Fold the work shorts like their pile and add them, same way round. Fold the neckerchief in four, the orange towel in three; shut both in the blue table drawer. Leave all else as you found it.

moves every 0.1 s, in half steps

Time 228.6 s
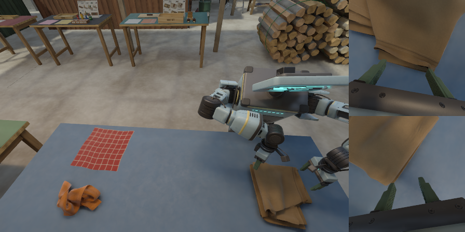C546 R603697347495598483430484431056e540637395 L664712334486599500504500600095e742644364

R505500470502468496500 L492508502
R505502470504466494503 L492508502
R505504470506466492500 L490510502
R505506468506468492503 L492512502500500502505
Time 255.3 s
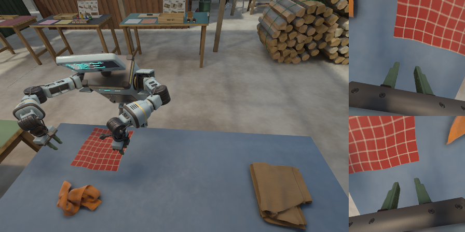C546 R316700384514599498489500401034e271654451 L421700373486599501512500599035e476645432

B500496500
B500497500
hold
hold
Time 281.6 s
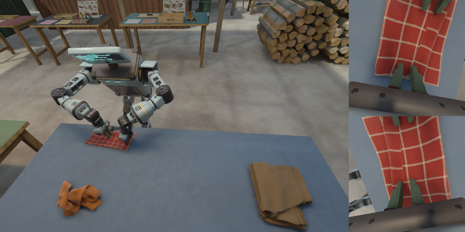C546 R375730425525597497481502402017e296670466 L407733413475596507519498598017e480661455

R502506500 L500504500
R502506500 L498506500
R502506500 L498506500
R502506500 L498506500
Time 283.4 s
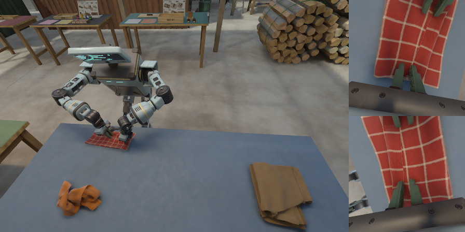C546 R376732424526596498481503402015e297671466 L407734413475597508519497598015e479662454

R500504506 L502506508502500500500
R500506508500500500511 L504506512500500500518
R502506510 L504506514
R502504510500500500509 L504506514500500500512
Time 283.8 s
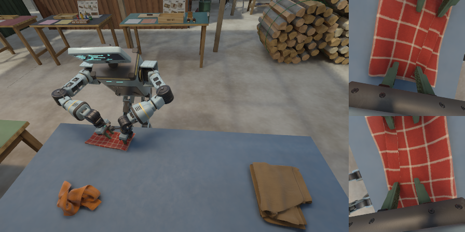C546 R376732426527596498482504402034e297671466 L407734415475597508519497598038e480662455

R502504512 L504506514
R502506510500502500509 L504506512500500500511
R502504512 L502504514
R500504510500500502510 L502506514502500500512
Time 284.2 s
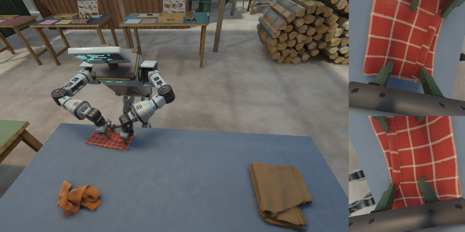C546 R377732428527596498481503402052e296671466 L408734418475597507519498598061e482662456

R502506512 L504506514
R502506510500500500509 L504506514500500500512
R502504512 L504506516
R502506510502500500509 L504506514502500500511
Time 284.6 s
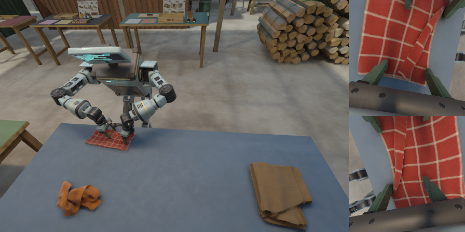C546 R377732431526596497481502402071e295671467 L408734420474596506519499598084e485661457

R502506512 L504506514
R500506508 L502506510
R500506506 L502506508502500498500
hold
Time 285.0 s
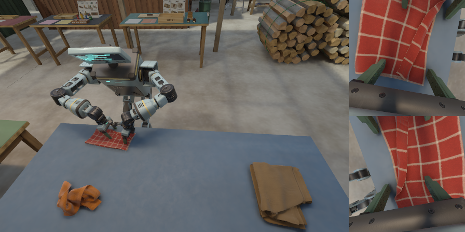C546 R377732432526596497481502402080e295670467 L409734422474596506519499598095e486661457

hold
hold
L500502504
L502500508
L504500516
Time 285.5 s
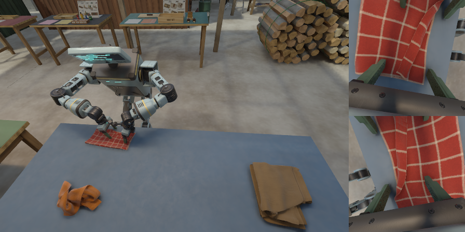C546 R377732432526596497481502402080e295670467 L409734424475597507519498598095e486661458

L504502524
L506502528
L506502530
L506502532
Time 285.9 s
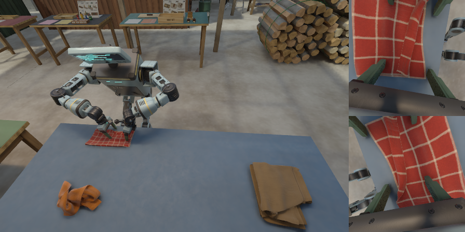C546 R377732432526596497481502402080e295670467 L410734430475597507519498598095e489661459

L506500532e516492510
L506500532e514492510
L506502532e514496510
L506502530
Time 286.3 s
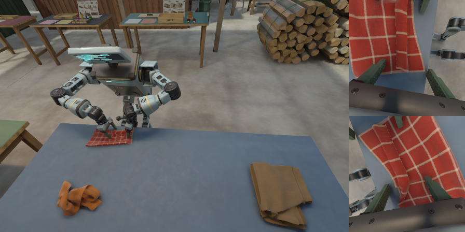C546 R377732432526596497481502402080e295670467 L411734437475597507519498598095e492660462

L506500530
L506500532
L508502532
L506502530
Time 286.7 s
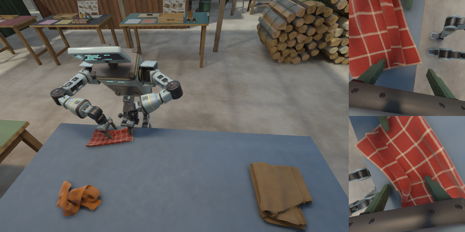C546 R377732432526596497481502402080e295670467 L413734444475597507519498598095e495660464

L506500526500498500500
L504500520
L502502514
hold
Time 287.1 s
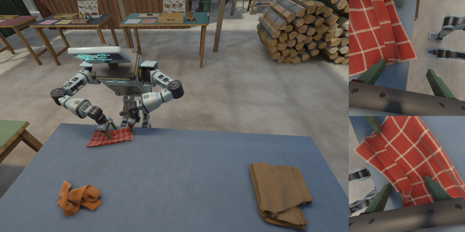C546 R377732432526596497481502402080e295670467 L413734448475597507518498598095e498660465

L500500502
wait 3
L500504500
L500506500
hold
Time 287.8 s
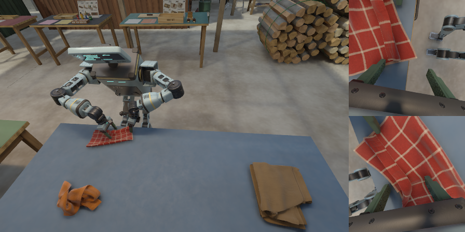C546 R377732432526596497481502402080e295670467 L413734448475597506518498598095e498660465

L500506498
L498504488
L496504478
L494504470
